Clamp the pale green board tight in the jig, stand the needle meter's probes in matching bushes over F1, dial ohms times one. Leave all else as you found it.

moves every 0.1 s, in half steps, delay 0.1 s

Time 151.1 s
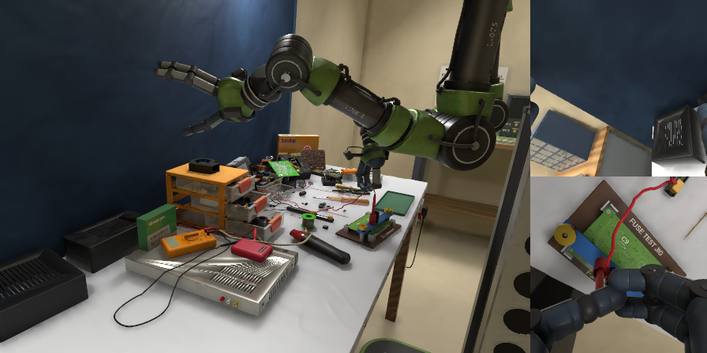C517 R580585489499600507484493598000t500497628i512502630m488503630e664527505 L459518418401509514515583553126t500575645i512426647m488426647e591529408

hold
hold
hold
hold
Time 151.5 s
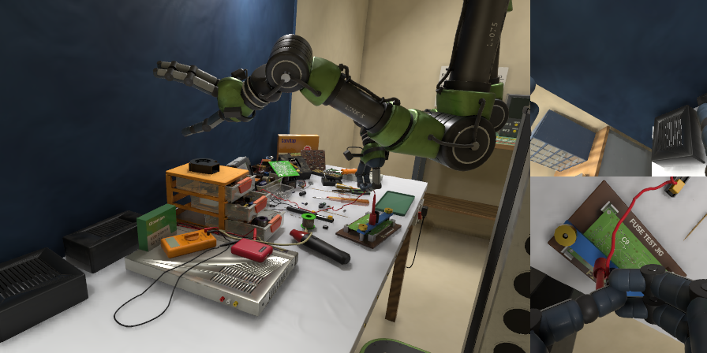C517 R580585489499600507484493598000t500497628i512502630m488503630e664527505 L459518418401509514515583553126t500575645i512426647m488426647e591529408

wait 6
Rt500509493i500492494m500493495
Rt500501497i500500497m500500498
Rt500490501i500510500m500510500
Rt500486502i500514500m500513501
Ri500513501m500514501
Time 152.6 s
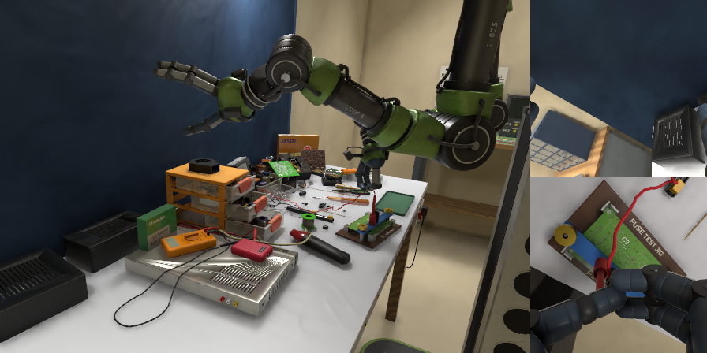C517 R580585489499600507484493598000t500493627i512506629m488507629e664527505 L459518418401509514515583553126t500575645i512426647m488426647e591529408

Rm500508501
Rm500503500
hold
R503488499500500504500t500499500
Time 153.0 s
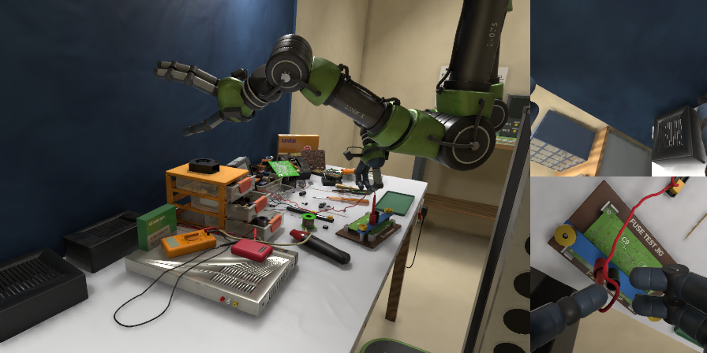C517 R580585489499600507484493598016t500483630i512517630m488517630e664527505 L459518418401509514515583553126t500575645i512426647m488426647e591529408

R504464500498500510500
R500448506498490521500t500505500i500495500m500495500
R490448520496472535500
R478458534501450546500
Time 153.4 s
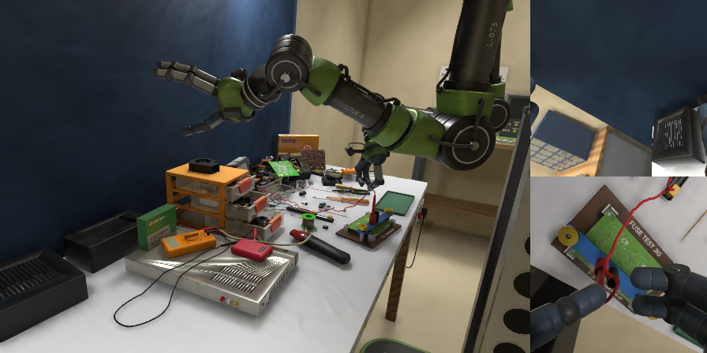C517 R579580489493600506482493598013t500484630i512515631m488515630e667526505 L459518418401509514515583553126t500575645i512426647m488426647e591529408

R467472543508432551500t500502499i500499500m500499500
R461480549518422551500t500505497i500497498m500497498
R456484551527418550500t500501500i500499500m500499500
R454486555537418547500t500503499i500497499m500498499
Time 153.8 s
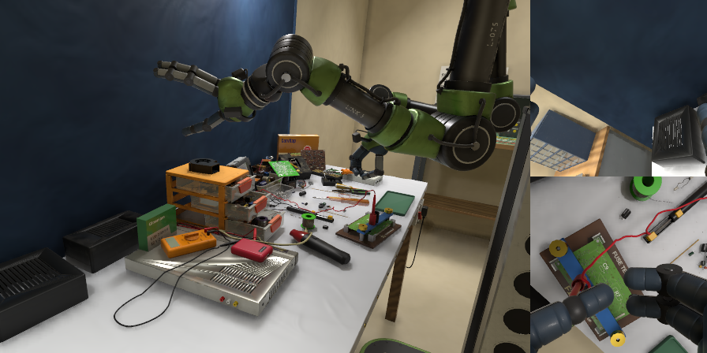C517 R574575495469595502457484589007t500488629i512512630m488512630e670526503 L459518418401509514515583553126t500575645i512426647m488426647e591529408

R451490556545420542500t500498502i500500501m500500501
R451494556553422534500
R449496557560422527500t500498501
R447498556564422517500
